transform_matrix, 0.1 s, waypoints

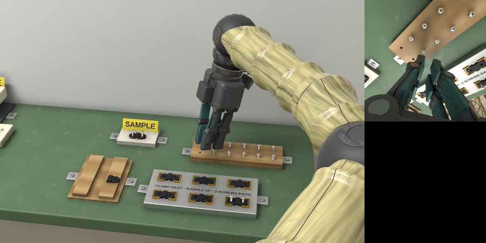R 912 -15 866, -16 13 -98, -67 -74 1, 14. Camera -5 -358 1533, 77 34 -54, 41 -91 0
matrix: 0.726 -0.669 -0.159 0.912 -0.656 -0.743 0.134 -0.015 -0.208 0.007 -0.978 0.866; gripper: 0.014

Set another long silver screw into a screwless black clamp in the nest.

matrix: 0.768 -0.623 -0.147 0.916 -0.613 -0.782 0.110 -0.010 -0.184 0.006 -0.983 0.858
